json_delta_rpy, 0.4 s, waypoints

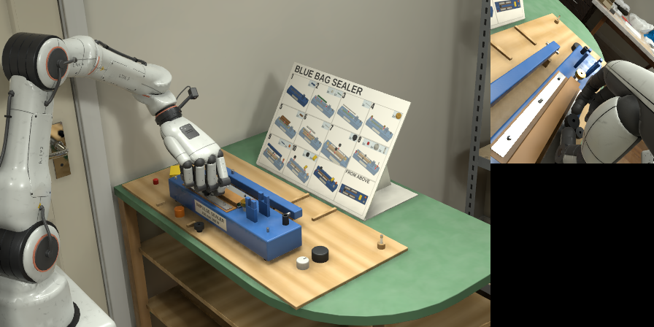R 549 99 80, 1 -2 -100, 14 -99 2, 13, tips 26 42 155, 25 90 157, 9 63 99, -14 59 89, -31 58 80. Base. Camera -321 -1293 960, 52 73 -44, 80 -60 -5

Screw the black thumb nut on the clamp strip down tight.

{"arm": {"position": {"x": -0.2, "y": -0.2, "z": -0.1}, "rotation": {"roll": 0.0, "pitch": 0.1, "yaw": -0.1}, "grip": 0.04, "thumb": {"thumb_x": -17.6, "thumb_y": 6.4, "thumb_z": 0.1}, "index": {"index_x": 17.0, "index_y": -5.6, "index_z": 0.2}, "middle": {"middle_x": 0.0, "middle_y": 0.0, "middle_z": -0.8}, "ring": {"ring_x": -0.1, "ring_y": -0.1, "ring_z": -0.8}, "little": {"little_x": 0.3, "little_y": 0.0, "little_z": 0.1}}, "base": {"forward": -0.1, "left": -0.2, "turn_left": 0.0}}
